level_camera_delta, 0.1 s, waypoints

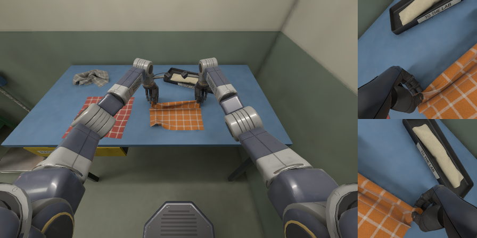R 111 560 564, 1 92 -39, -3 39 92, 0, tips 16 44 122, 20 58 125, 4 55 123, -12 52 122, -27 54 109. L -137 558 553, -2 92 -39, -4 -39 -92, 0, tips 16 -43 122, 20 -57 125, 4 -57 125, -12 -53 122, -27 -55 109. Base. Head 0 52. Camera 1462, 0 79 61, 100 0 0

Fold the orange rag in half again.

R501494463475500499501t501508496i500491497m500500500r500501500l500500500 L502494461475500501500t500490496i500507498m500503499r500500500l500500500 B500500500 E498501
